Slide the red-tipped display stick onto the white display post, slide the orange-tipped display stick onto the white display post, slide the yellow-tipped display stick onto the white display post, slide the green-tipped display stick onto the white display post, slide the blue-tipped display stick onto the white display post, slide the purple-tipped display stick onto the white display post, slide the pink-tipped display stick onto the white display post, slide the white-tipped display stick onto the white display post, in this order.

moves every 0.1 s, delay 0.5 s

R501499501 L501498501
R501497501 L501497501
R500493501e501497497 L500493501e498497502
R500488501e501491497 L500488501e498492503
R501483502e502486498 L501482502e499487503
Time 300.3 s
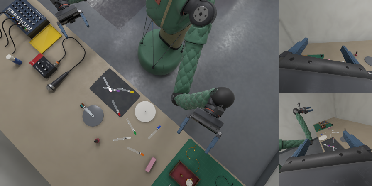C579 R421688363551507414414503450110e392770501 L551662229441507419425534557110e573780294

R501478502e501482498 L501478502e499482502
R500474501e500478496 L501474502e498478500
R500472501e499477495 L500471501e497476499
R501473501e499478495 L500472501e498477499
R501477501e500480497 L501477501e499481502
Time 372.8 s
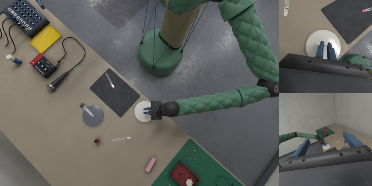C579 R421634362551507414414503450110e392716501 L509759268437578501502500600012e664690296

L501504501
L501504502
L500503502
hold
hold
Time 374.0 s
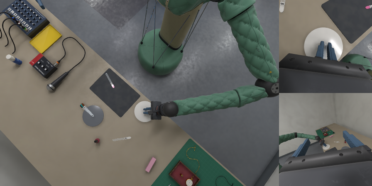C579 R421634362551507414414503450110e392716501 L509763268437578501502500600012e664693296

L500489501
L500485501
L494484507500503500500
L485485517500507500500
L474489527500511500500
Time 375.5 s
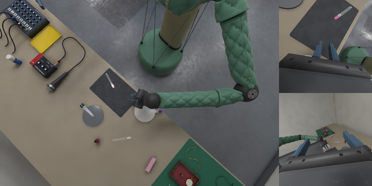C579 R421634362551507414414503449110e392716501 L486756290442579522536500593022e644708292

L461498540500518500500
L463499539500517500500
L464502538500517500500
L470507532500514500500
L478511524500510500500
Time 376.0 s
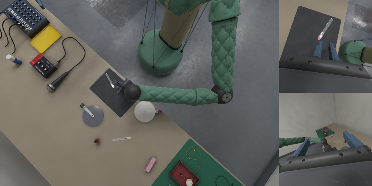C579 R421634362551507414414503450110e392716501 L463756312454579540566500575022e618721291

L488513514499506500500
L495511505
L500508502
hold
hold
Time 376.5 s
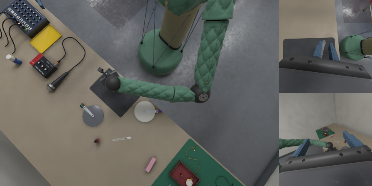C579 R420634363551507414414503449110e392716501 L445758331468579552584500554022e590727292

hold
hold
L501499499
L502499498
L503499498
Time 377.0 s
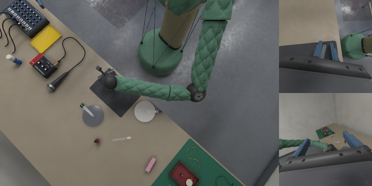C579 R420634363550507414414503450110e392716501 L442763333469580552586500551022e585730294

hold
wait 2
L501504501500501500497
L502508501
L502508501
L502505500
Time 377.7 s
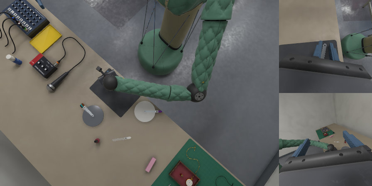C579 R420634363551507414414503449110e392716501 L443763332469580552586500551022e585729294

hold
L501501500
L501501500500500500481
hold
L501501500
hold
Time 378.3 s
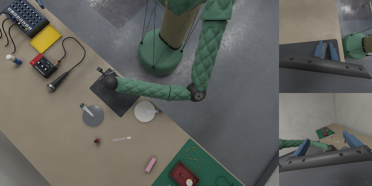C579 R420634363551507414414503450110e392716501 L443766333470580552587500550019e586730295

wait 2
L501495500
L502488499
L508476493500497500500
L517471485500493500500
L527475475500488500500
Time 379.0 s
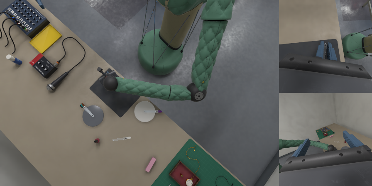C579 R420634363551507414414503450110e392716501 L443766333470579553587500550012e586731295

L535484467500485500500
L540493462501483500500
L539497461501482501500
L539500462500482501500
L539499462500482500500
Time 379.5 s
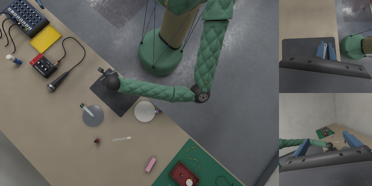C579 R420634363551507414414503449110e392716501 L447757328466580550583500556012e590727292

L539499462500482500500
L539499462500482500500
L540499461500482500500
L540498461500482500500
L540499461500481500500
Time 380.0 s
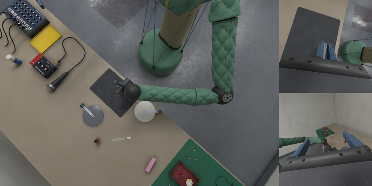C579 R421634363551507414414503450110e392716501 L468755308452579537561500579012e618720290

L539499462499481500500
L538499463499482500500
L536500466500484499500
L531502470500486500500
L524504477500489500500
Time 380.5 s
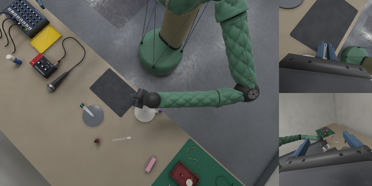C579 R421634362551507414414503450110e392716501 L489755288442579520532499595012e644707292

L515506487500493500500
L506506495
L501504501
hold
hold
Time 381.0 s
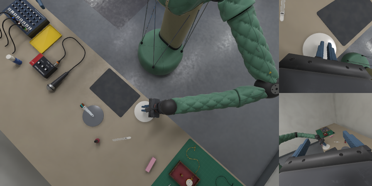C579 R421634362551507414414503450110e392716501 L507756270439579502503499600012e662692295

hold
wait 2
L498498502
L498498503
hold
L500498502
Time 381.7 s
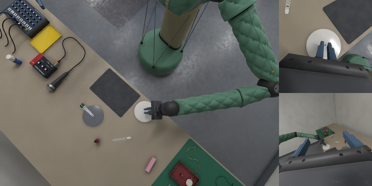C579 R421634362551507414414503449110e392716501 L510758267439579500499499600012e664690296

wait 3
L500500501
L500501501
L500502501
L500502501
L501503501
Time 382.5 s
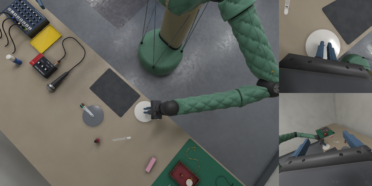C579 R421634362551507414414503450110e392716501 L509758268439579500499499600012e664691295

L501505501
L500499501500500500500
L500498501500500499500
hold
hold
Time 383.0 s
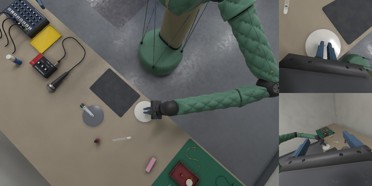C579 R421634363551507414414503450110e392716501 L509759268439579500499499600012e664691296

hold
hold
hold
L501498501
L501497501
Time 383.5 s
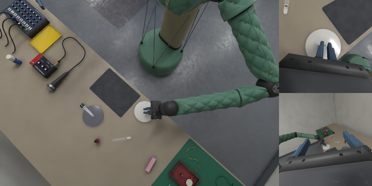C579 R421634362551507414414503450110e392716501 L509759268439579500499499600012e664691296

L501496501
L501497501
L501499501
L501501501
L500503501
L500503501
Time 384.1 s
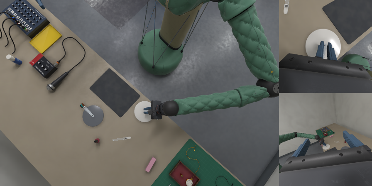C579 R421634362551507414414503450110e392716501 L509759268439579500499499600012e664691296

L500504502
L500504502
L501503501
L501503501
L500502502
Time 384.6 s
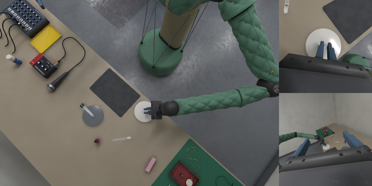C579 R421634362551507414414503450110e392716501 L509760267439579500499499600012e664691296

L500501502
hold
hold
hold
hold
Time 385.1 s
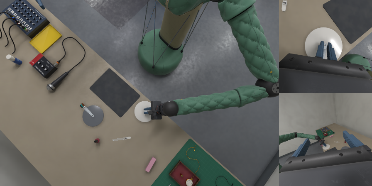C579 R421634362551507414414503450110e392716501 L510762267439579500499499600012e664692296

L500498501499500500510
hold
L500498501500500500500
hold
hold
L500495501
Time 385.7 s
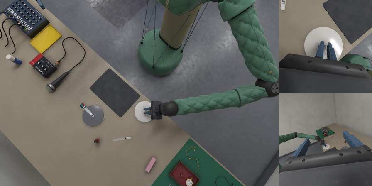C579 R421634362551507414414503450110e392716501 L509763268439579500499499600012e664693296

L501491502
L501487502
L498485499
L488485490500499501500
L478488481500498501500
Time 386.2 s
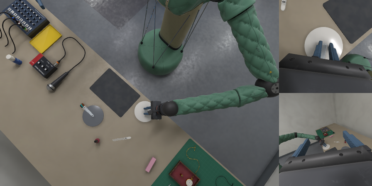C579 R421634362551507414414503450110e392716501 L509763268439579500499500600022e664693296

L468492473500497501500
L462495467499497502500
L460497465499497502500
L459498465499497502500
L460497465499496502500
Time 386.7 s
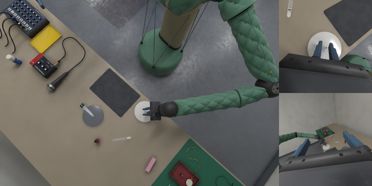C579 R421634363550507414414503450110e392716501 L506757265439579499498500600022e663692295

L459497464499496503500
L460497464499497503500
L460499465499497502500
L461501466499496502500
L465505469499496502500
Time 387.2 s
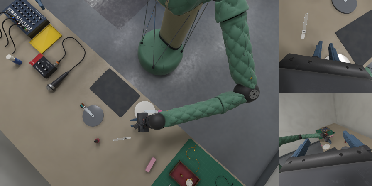C579 R421634362551507414414503450110e392716501 L486756246437577496493500600022e643707291

L473510476
L483514484498498501500
L492513493
L499510499
hold
